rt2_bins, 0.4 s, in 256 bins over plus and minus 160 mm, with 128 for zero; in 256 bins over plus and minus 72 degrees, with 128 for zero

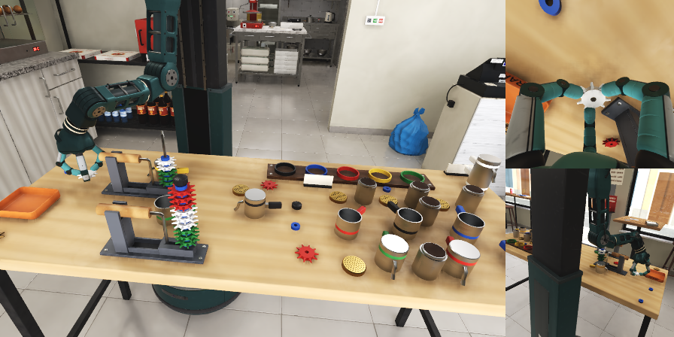R 415 -123 33, 0 0 -100, -36 93 0, 34, tips 0 -20 135, 24 14 136, -24 14 136. Base. Camera 967 594 521, -82 -27 -51, -33 94 3

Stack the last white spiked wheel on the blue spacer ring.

0 142 144 196 128 128 149 222 128 128 128 128 128 128 128 128 128 128 128 128
